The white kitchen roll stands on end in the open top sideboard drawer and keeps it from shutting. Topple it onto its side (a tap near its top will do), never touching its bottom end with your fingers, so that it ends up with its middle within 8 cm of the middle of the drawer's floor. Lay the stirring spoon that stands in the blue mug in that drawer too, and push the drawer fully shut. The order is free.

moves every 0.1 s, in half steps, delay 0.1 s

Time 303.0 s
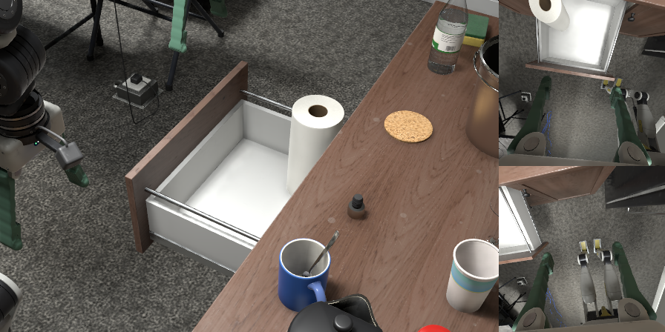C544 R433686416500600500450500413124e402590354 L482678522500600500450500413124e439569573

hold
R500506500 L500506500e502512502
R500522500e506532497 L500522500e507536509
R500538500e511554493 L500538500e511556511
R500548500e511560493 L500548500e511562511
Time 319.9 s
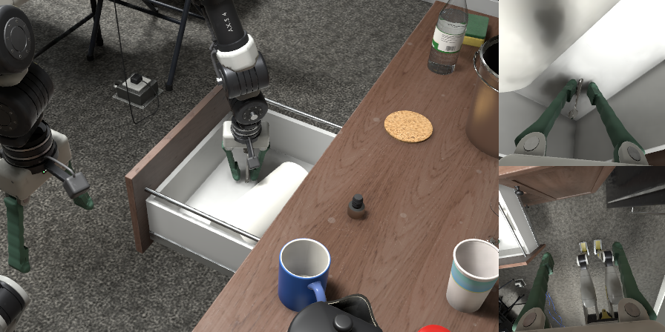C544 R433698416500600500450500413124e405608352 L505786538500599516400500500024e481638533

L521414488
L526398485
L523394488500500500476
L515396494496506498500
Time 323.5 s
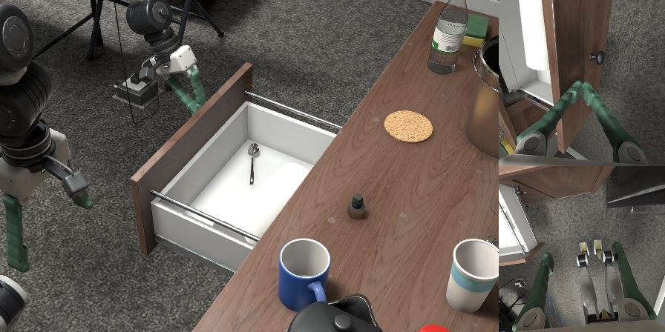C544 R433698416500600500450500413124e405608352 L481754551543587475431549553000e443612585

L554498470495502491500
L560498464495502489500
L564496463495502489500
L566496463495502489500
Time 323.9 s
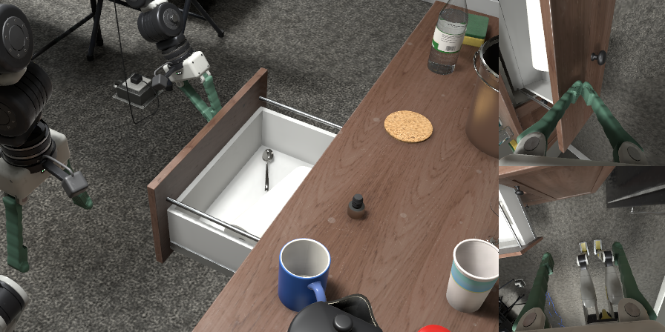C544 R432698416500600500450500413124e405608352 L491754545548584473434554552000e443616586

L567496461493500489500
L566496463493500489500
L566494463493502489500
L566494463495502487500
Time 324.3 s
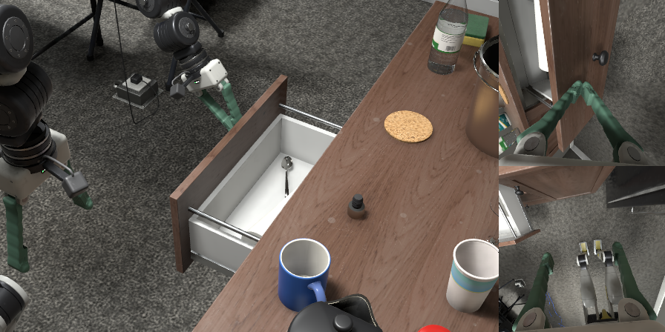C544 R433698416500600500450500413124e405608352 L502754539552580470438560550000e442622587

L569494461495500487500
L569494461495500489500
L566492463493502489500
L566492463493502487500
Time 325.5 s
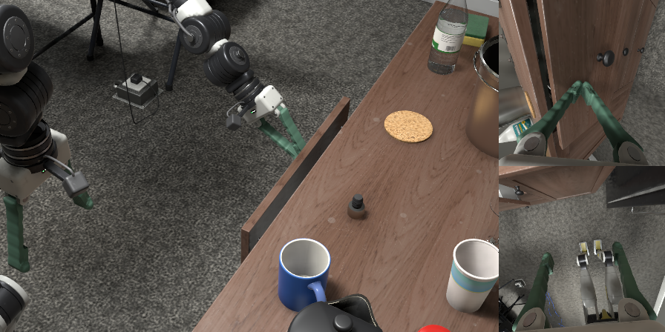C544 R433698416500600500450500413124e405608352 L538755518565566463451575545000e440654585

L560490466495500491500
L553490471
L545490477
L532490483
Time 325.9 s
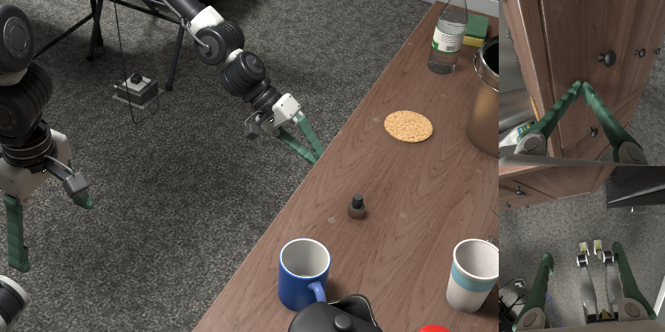C544 R433698416500600500450500413124e405608352 L547755513568563461454577544000e442664580

L523490488498500496500
hold
hold
hold
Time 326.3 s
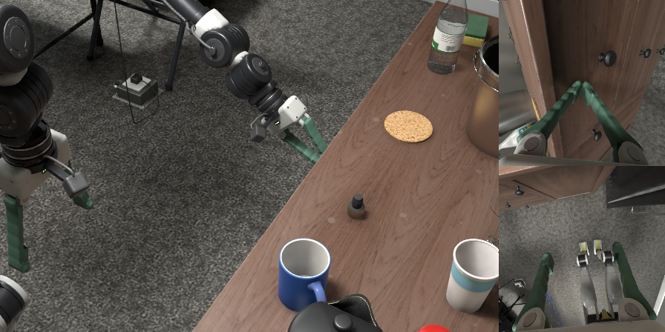C544 R433698416500600500450500413124e405608352 L550755511568562461454578543000e443666578

hold
hold
L515492494
L517492492
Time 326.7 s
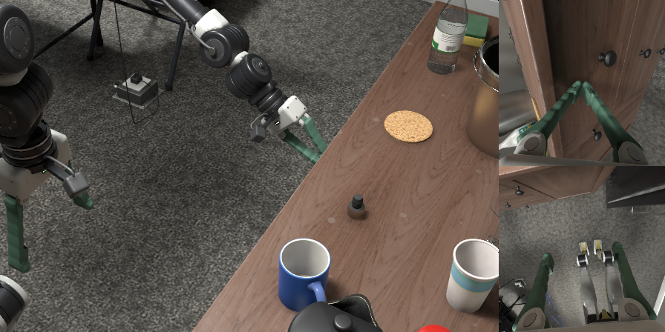C544 R433698416500600500450500413124e405608352 L550755511568562461454578543000e443666578

L519492490
L523492488
L502502500500500500500
hold
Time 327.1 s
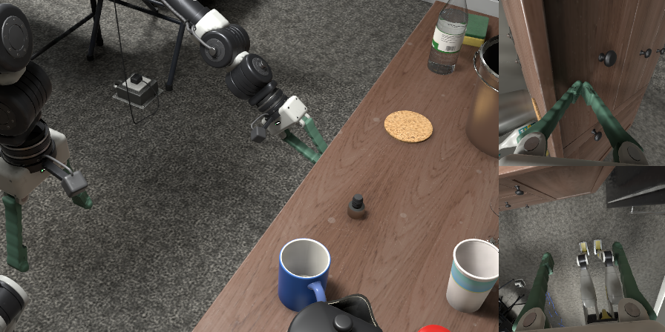C544 R432698416500600500450500413124e405608352 L550755511568562461454578543000e443667578

hold
hold
L502500498
hold
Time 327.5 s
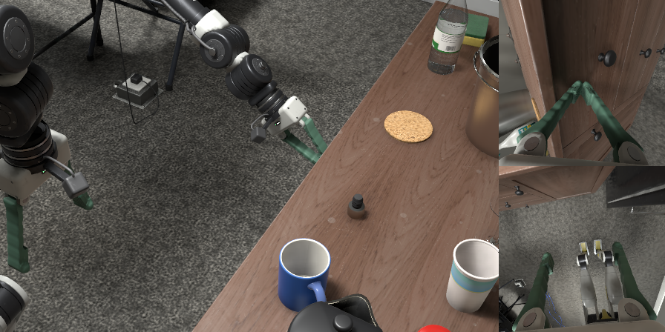C544 R433698416500600500450500413124e405608352 L550755511568562461454578543000e443667578

L498498500
L487492505
L472484515500500500540
L452472531500500500540
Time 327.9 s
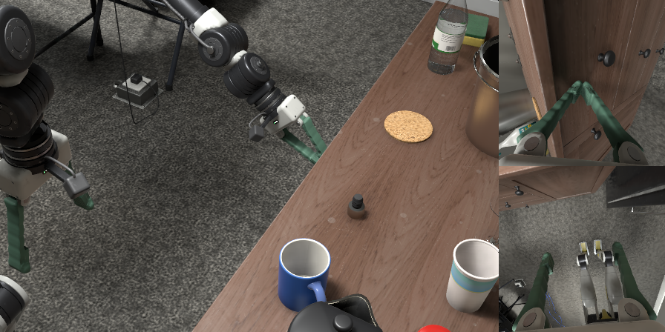C544 R433698416500600500450500413124e405608352 L547753513568562462454577543000e442663581

L435462539500500500540
L427460541500500500540
L432462537500502500540
L449472529500502500540
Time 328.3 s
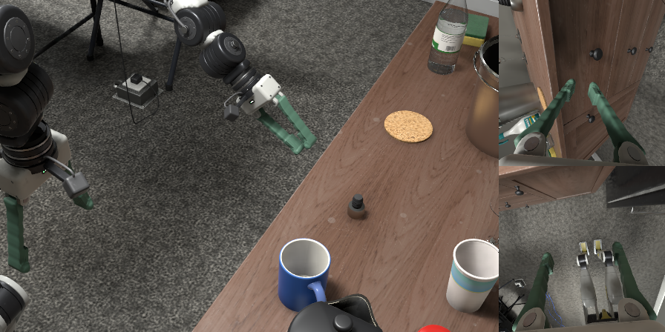C544 R433698416500600500450500413124e405608352 L534746520568562462454577544035e440648587

L468482521498500500540
L485492510498500500540
L496498504500500500540
L500500500500500500538
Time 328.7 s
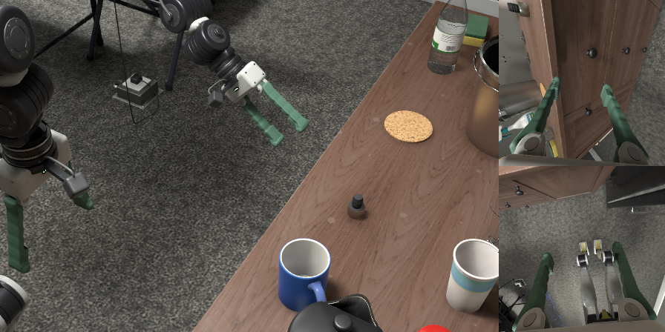C544 R433698416500600500450500413124e405608352 L528742524568562461454578543093e441635588

hold
hold
hold
hold
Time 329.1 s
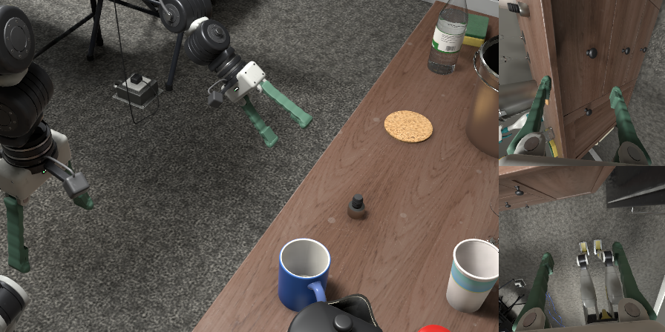C544 R433698416500600500450500413124e405608352 L528742524568562461454578543124e441635588

hold
hold
hold
hold
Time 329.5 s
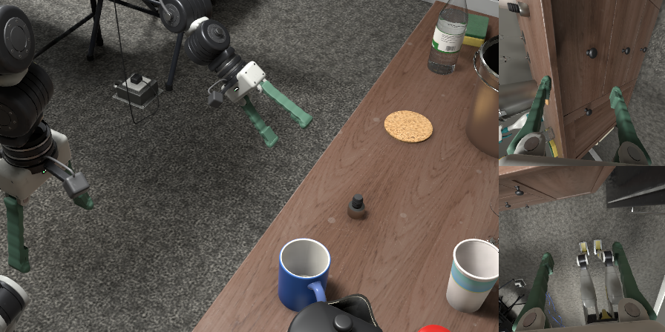C544 R433698416500600500450500413124e405608352 L528742524568562461454578543124e441635588

hold
hold
hold
hold
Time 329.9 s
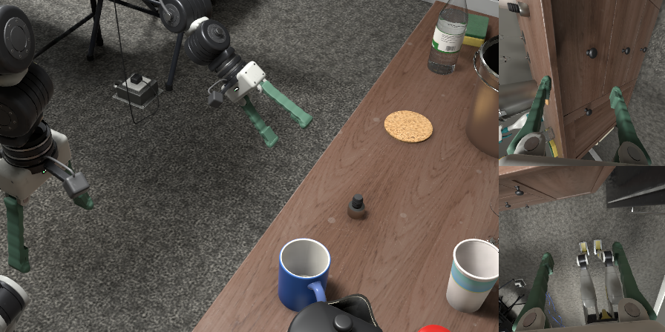C544 R433698416500600500450500413124e405608352 L528742524568562461454578543124e441635588

hold
hold
hold
hold
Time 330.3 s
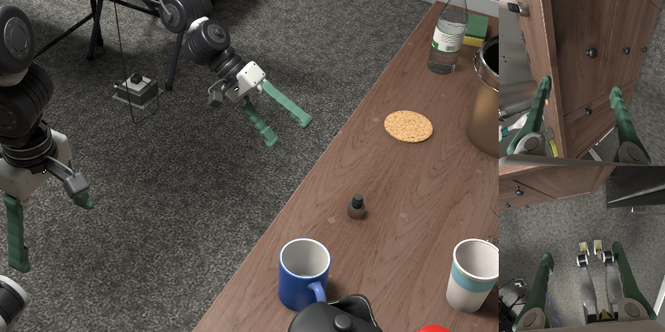C544 R433698416500600500450500413124e405608352 L528742524568562461454578543124e441635588

done
